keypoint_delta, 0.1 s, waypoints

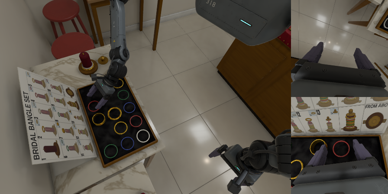R -227 765 401, -61 65 -45, -60 0 80, 79. L 302 601 68, -5 100 1, -59 -3 81, 94. Base. Camera 829, 4 87 49, 100 -5 0

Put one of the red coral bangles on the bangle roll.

R497506498501500501501500501 L500499500 B500500501
